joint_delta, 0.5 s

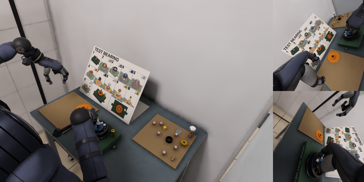R joints 10 30 -41 128 17 -73 -10, 413 -86 906, 29 -18 -94, 54 84 0, 2, tips 15 35 125, 16 59 126, 7 44 68, -10 41 61, -21 40 56. L joints 32 51 -32 120 59 -74 7, 484 195 1014, 0 0 -100, -77 63 0, 47, tips 15 -16 125, 24 -78 126, 7 -78 125, -10 -40 66, -21 -39 59. Torso joints 780. Base. Camera 20 -510 1568, 70 37 -62, 51 -86 6

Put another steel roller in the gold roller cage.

R519497507522516463504506t500495499i499505499m500500500r500500500l500500500 L500500500500500500500501t500500500i500501500m500500500r500500500l500500500 B500500500
